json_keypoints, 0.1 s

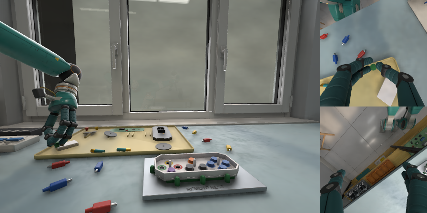R 347 -270 237, 0 0 -100, 0 100 0, 126, tips 0 -75 146, 12 74 147, -12 74 147. L 285 494 52, -35 -36 -86, -33 91 -25, 8, tips 0 14 145, 12 -10 145, -12 -13 147. Base. Head 34 6. Camera 163 52 182, 82 56 -10, 56 -83 0
{"right": {"points": [346.4, -269.7, 356.9, 346.7, -342.8, 236.9, 346.6, -196.7, 236.8], "thumb": [0.0, -74.9, 145.6], "index": [11.5, 73.6, 146.7], "middle": [-11.5, 73.6, 146.7]}, "left": {"points": [327.2, 537.4, 155.7, 280.3, 506.6, 48.7, 289.6, 481.2, 55.5], "thumb": [0.0, 13.5, 144.6], "index": [11.5, -9.8, 145.3], "middle": [-11.5, -13.2, 146.6]}, "base": [0.0, 0.0, 0.000], "head": [0.598, 0.099]}

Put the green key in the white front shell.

{"left": {"points": [333.7, 525.1, 160.7, 285.8, 495.2, 54.1, 292.8, 472.5, 60.1], "thumb": [0.0, 12.1, 143.9], "index": [11.5, -10.4, 145.3], "middle": [-11.5, -9.9, 145.6]}, "base": [-0.1, 0.0, 0.000]}
